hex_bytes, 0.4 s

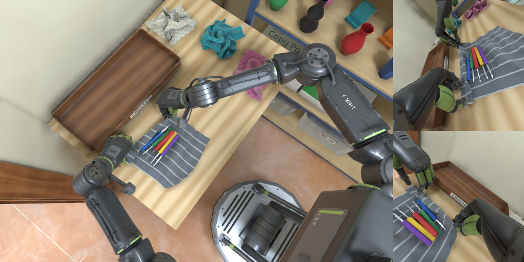R -91 876 285, -11 98 -18, -89 -2 45, 0, tips 15 39 126, 21 51 126, 4 48 126, -13 47 122, -27 49 110. L -224 894 153, -4 100 6, -39 4 -92, 29, tips 15 -25 124, 21 -69 125, 4 -68 126, -13 -69 122, -28 -71 109. Base. Camera 933, 1 97 25, 100 -1 0

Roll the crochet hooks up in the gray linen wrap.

7FC801800800800800FFF8008008008008008008008008008008008008008008008068078EA8027F783DB35800800800800800800800800800800800800800800800800800800
